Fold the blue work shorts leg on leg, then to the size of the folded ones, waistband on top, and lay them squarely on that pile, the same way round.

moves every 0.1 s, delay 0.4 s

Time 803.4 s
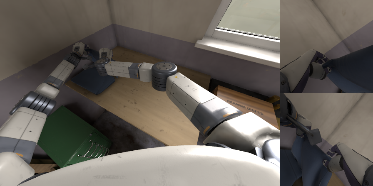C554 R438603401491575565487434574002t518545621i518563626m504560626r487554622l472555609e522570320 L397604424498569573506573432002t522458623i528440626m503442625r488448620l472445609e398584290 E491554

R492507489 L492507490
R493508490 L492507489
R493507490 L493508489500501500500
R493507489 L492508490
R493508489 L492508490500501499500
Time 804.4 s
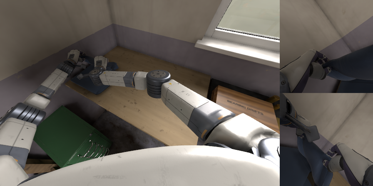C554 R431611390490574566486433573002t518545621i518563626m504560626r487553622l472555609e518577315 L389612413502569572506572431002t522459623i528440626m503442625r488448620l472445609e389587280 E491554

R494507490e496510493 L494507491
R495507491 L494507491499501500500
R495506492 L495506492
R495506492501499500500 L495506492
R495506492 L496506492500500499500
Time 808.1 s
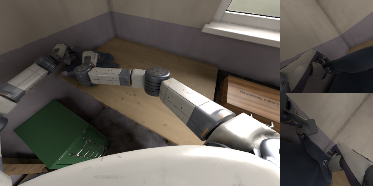C554 R424595380489574566485433572002t518545621i518563626m504559626r487553622l472555609e516573316 L383595403505570571504571429002t522458623i528440626m503442625r488448620l472446609e374573270 E491554

R503500501500501500500 L504500503 B500500503
R507500503 L508500505500501500500 B500500506
R510500504500502500500 L511500506500502500500 B500500508
R513500505500502500500 L514499508500502500500 B500500511
R515500506500503500500 L518499511500503500500 B500500514
R518500508500503500500 L521499512500503500500 B500500516
R520500508500503500500 L523500513500503500500 B500500518
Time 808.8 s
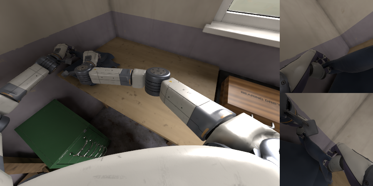C554 R426595381490574567486433573002t518545621i518563626m504559626r487553622l472555609e517573317 L385596405506570571503571429002t522458623i528440626m503442625r488448620l472446609e375573272 E491554

R522500509500504500500e515498507 L526500514500504500500 B500500519
R523499509500504501500 L527500515500504500500 B500500521
R525499509500505500500 L529499515500504500500 B500500522
R527500508500505500500 L531500515500505500500 B500500523
R527500509500505500500 L532499515500505500500 B500500523
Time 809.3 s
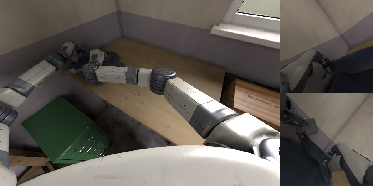C554 R435595385494574567489433573002t518545621i518563626m504559626r487553622l472555609e524574320 L396595411510570570500571429002t522458623i528440626m503442625r488448620l472446609e380572279 E491554

R527500509500504500500 L532500515500504500500 B500500524
R527499508500504500500e519499505 L532499514500504500500 B500500524
R528499507500505500500e519498505 L531500513500505500500 B500500523
R526499506500505500500e517498504 L530499512501505501500 B500500522
R524500505500504500500 L529500510500504501500 B500500521
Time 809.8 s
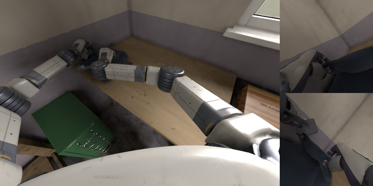C554 R449595390499574567496433574002t518545621i518563626m504559626r487553622l472555609e533575322 L412595419516571569494571429002t522458623i528440626m503442625r488448620l472446609e389569289 E491554

R523500505500503500500 L527499509500503500500 B500500520
R521500504500503500500 L524499508500503500500 B500500517
R518500503500503500500 L522500507500503500500 B500500515
R515500502500503500500 L519500506500502500500 B500500514
R513500502501503500500 L515500505500502500500 B500500512
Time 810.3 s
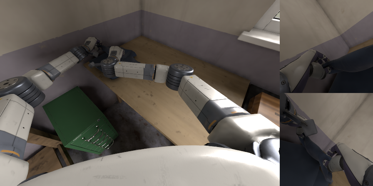C554 R463595393505574567502433574002t518545621i518563626m504559626r487553622l472555609e543575324 L429595425521571568488570430002t522458623i528440626m503442625r488448620l472446609e399566297 E491554

R509499501 L511500504 B500500508
R506499501500501500500 L506499502500501500500 B500500505
R504500501t502528484 L504500501
L501499500
hold
